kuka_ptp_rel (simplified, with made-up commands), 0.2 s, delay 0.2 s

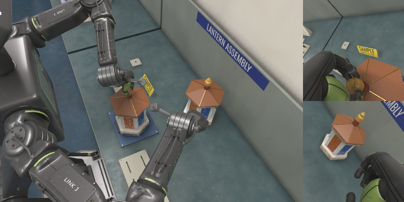R joints 108 65 -112 108 86 -47 16, 502 -260 1010, 0 0 -100, 87 50 0, 17, tips 17 24 106, 17 69 108, 6 43 74, -10 40 66, -21 39 59. L joints 108 1 -104 109 89 -106 158, 370 1 1009, 0 0 -100, -59 -81 0, 21, tips 16 -30 123, 23 -66 125, 6 -65 124, -10 -40 63, -21 -39 57. Torso joints 444. Base. Camera 218 -588 1731, 24 56 -80, 92 -40 0

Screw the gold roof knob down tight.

R: PTP_REL {A1 0.01, A2 0.01, A3 0.03, A4 -0.09, A5 0.13, A6 -0.03, A7 -0.14}
R: GRIP(17.0)
L: PTP_REL {A1 1.35, A2 6.47, A3 -1.48, A4 7.00, A5 -9.45, A6 9.87, A7 -16.79}
L: GRIP(4.8)
L: SET_thumb({thumb_x 0.7, thumb_y -4.2, thumb_z -2.0})
L: SET_index({index_x 0.1, index_y 1.1, index_z -1.0})
L: SET_middle({middle_x 0.0, middle_y 2.3, middle_z -1.1})
L: SET_ring({ring_x 0.1, ring_y 0.1, ring_z -2.7})
L: SET_little({little_x -0.5, little_y 0.2, little_z -1.6})
